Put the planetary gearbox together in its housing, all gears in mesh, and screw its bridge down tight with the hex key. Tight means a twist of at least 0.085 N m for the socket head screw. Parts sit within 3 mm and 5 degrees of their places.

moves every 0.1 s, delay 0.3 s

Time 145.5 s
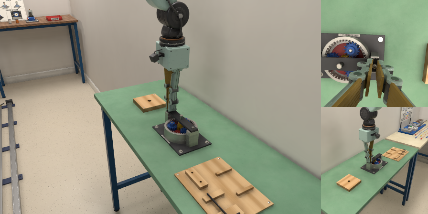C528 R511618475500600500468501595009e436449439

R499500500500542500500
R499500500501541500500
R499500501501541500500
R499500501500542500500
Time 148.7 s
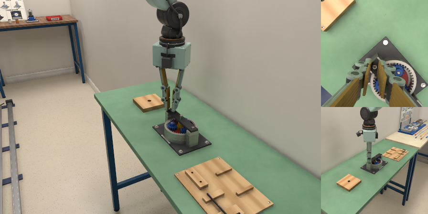C528 R511618475500600500596500471016e436449438

R500500500499459500500
R500500500500459500500
R500500499500458500500
R500500499500458500500
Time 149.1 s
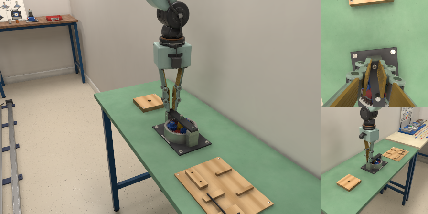C528 R511618475500600500594500533016e436449439

R500500500500459500500
R500500500500459500500
R500500500500458500500
R500500500500458500500
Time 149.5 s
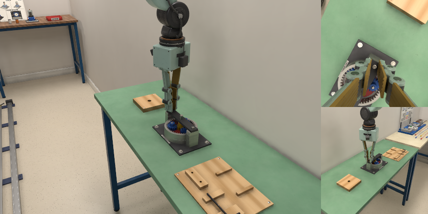C528 R511618475500600500557500582016e436449438

R500500500500459500500
R500500500499459500500
R500500500499458500500
R500500501500458500500
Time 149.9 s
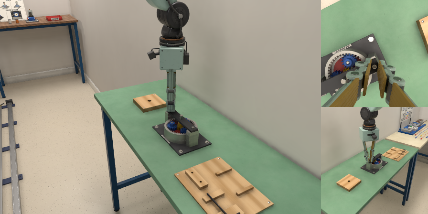C528 R511618475500600500499500600016e436449438

R500500500500459500500
R500500500500459500500
R500500500500458500500
R500500500500458500500
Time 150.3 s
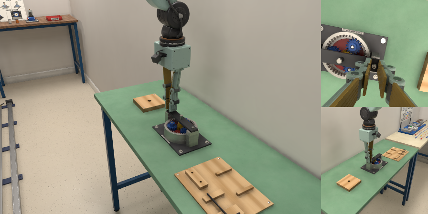C528 R511618475500600500441500581016e436449439

R500500500500458500500
R500500500500459500500
R500500500500459500500
R500500500500458500500
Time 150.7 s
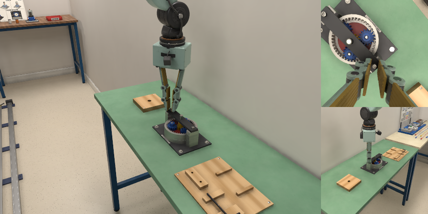C528 R511618475500600500405500531016e436449439

R500500500500458500500
R500500500500459500500
R500500500500459500500
R499500500500458500500
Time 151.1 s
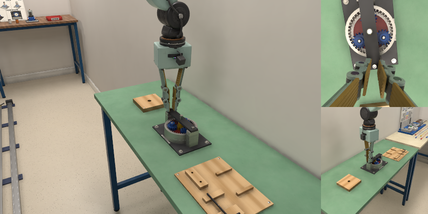C528 R511618475500600500405500469016e436449438

R500500500500458500500
R500500500500459500500
R500500500500459500500
R500500500500458500500
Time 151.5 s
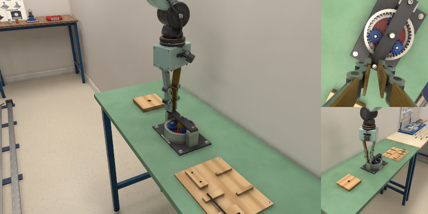C528 R511618475500600500441500419016e436449439

R500500500500458500500
R500500500500462500492
R500500500500478500500
R500500500500493500500
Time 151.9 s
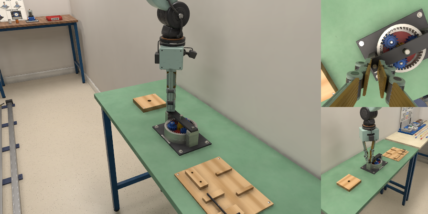C528 R511618475500600500499500400016e436449439

hold
hold
hold
R500500500500504500497
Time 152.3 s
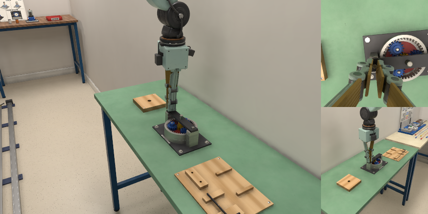C528 R511618475500600500526500404009e436449439

R500500500500519500500
R500500500500534500500
R500500500500541500500
R500500500500542500500
R500500500500542500500
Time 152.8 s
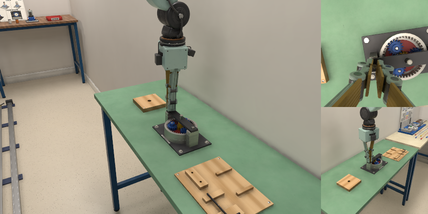C528 R511618475500600500515500401008e436449439

R500500500500542500500
R500500500500542500500
R500500500500542499500
R499500500500541500500
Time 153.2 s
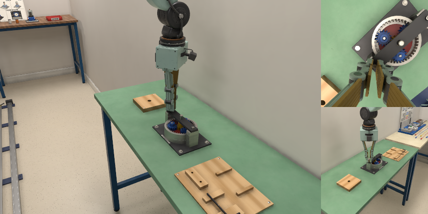C528 R511618475500600500455500411008e436449439

R499500500500541500500
R500500500500542500500
R500500500500542500500
R500500500501541500500
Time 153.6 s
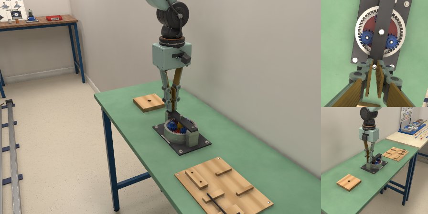C528 R511618475500600500411500454008e436449439

R499500500501541500500
R499500500500542500500
R500500500500542501500
R500500500500542501500
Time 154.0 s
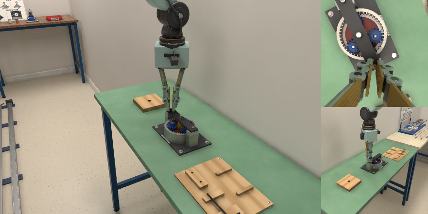C528 R511618475500600500401500514008e436449439

R499500500500542500500
R499500500500541500500
R499500500501541500500
R499500500501541500500
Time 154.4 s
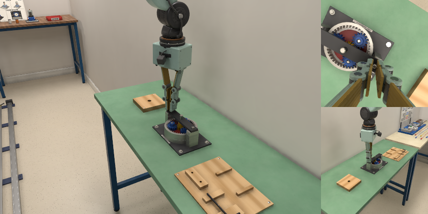C528 R511618475500600500428500570008e436449439

R499500500500542500500
R499500500500542501500
R499501500500542501500
R499501500500541501500
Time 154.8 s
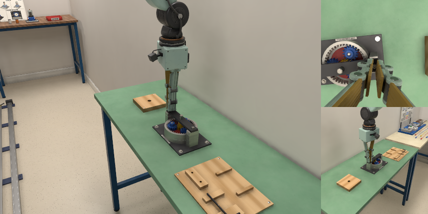C528 R511618475501600500482500598008e436449438

R499501500500541500500
R499501500501542500500
R499501500501542500500
R499501500501542501500
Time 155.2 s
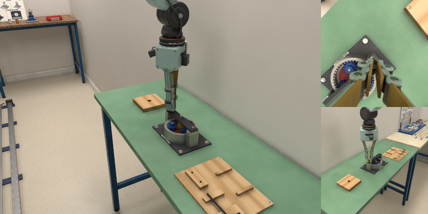C528 R511618475500600500543500590008e436449439

R499501501500542501500
R499501500500541500500
R499501501500541500500
R499501500501542500500
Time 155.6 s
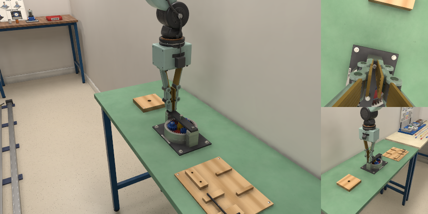C528 R511618475500600500588500548008e436449438

R500501500501542501500
R500501500500541501500
R500501501500541500500
R499501501500542500500
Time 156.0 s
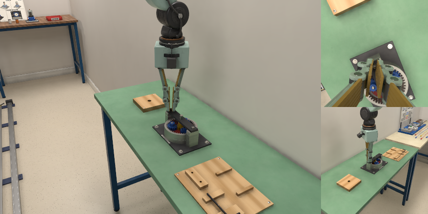C528 R511618475501600500599499487008e436449439

R499501500501536500500
R500501500500519500500
R500501500500505500500
hold
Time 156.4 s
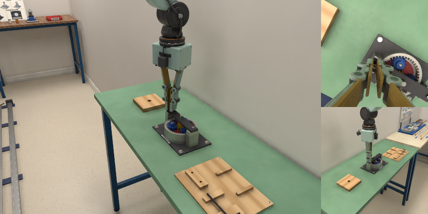C528 R511618475500600500573500432008e436449439

hold
R500501501500499500508
hold
hold
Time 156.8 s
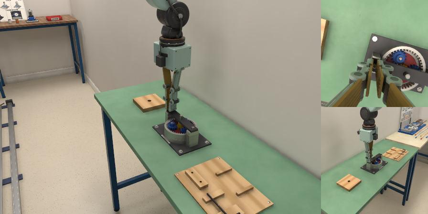C528 R511618475500600500560500420008e436449439

R500501500
R500500499500494500500
R500499500500478500500
R500499500500464500500
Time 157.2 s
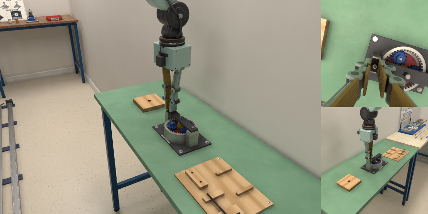C528 R511618475500600500561500420016e436449439

R500499500500458500500
R500500500500458500500
R500500500500458500500
R500500500500458500500
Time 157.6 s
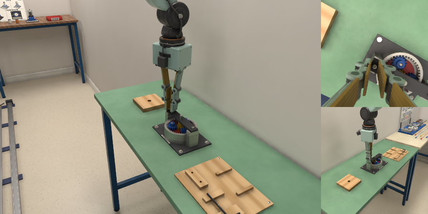C528 R511618475500600500581500441016e436449439

R500499500500458500500
R500500500500458500500
R500500500500459500500
R500500500500459500500
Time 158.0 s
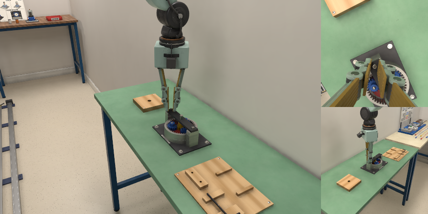C528 R511618475500600500600500500016e436449438

R500500500499458500500
R500500500499458500500
R500500500500459500500
R500501500500459500500
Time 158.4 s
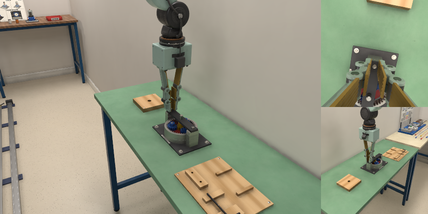C528 R511618475500600500581500558016e436449438

R500500500500458500500
R500500500500458500500
R500500500500458500500
R500500500500458500500
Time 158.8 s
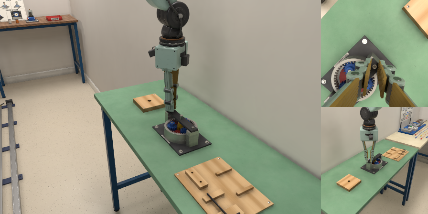C528 R511618475500600500532500595016e436449439

R500500500500459500500
R500500500500459500500
R500500500500458500500
R500500500499458500500
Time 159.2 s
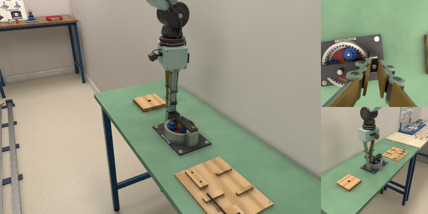C528 R511618475500600500470500595016e436449438

R500500500499458500500
R500500501500458500500
R500500500500459500500
R500500499500459500500
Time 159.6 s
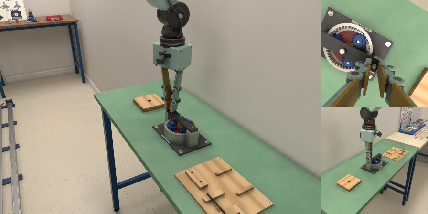C528 R511618475500600500420500560016e436449439

R500500500500458500500
R500500500500458500500
R500500500500459500500
R500500500500459500500
